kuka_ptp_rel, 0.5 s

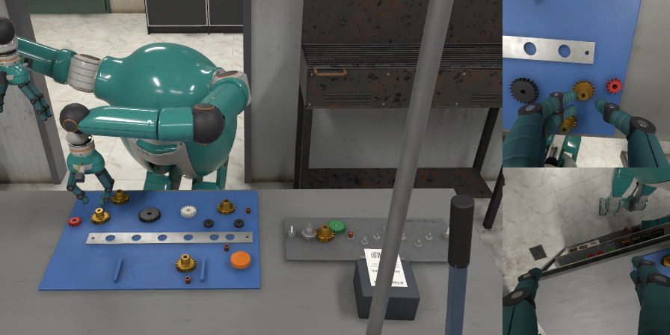R joints 138 111 -72 131 128 -108 -33, 301 -320 210, 0 0 -100, 0 100 0, 126, tips 0 -75 146, 12 74 147, -12 74 147. L joints 124 37 -76 91 -78 92 7, 473 -30 83, 0 1 -100, 27 -96 -1, 26, tips 0 22 146, 12 -22 146, -12 -21 146. Torso joints 390. Base. Camera 1402 625 902, -80 -20 -56, -24 97 0

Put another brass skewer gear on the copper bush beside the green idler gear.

R: PTP_REL {A1 -0.07, A2 0.18, A3 -0.07, A4 -0.04, A5 -0.09, A6 0.02, A7 -0.26}
L: PTP_REL {A1 -0.49, A2 -0.70, A3 -0.39, A4 -0.32, A5 -0.63, A6 -0.53, A7 0.14}
L: GRIP(25.9)
